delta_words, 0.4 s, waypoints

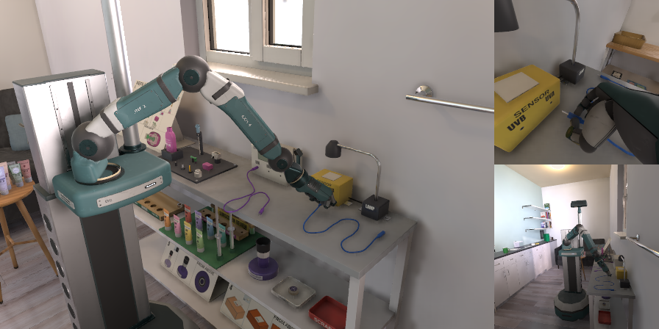R 226 649 1139, 19 86 47, 83 12 -55, 0, tips 18 35 106, 19 56 107, 7 44 64. Base. Camera 674, -1 40 92, 100 3 0

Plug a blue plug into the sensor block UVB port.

R left 25 up 4 away 34 tipaway 6 cw 8 tipleft 12t500506498i501493497m500501499 B500500500
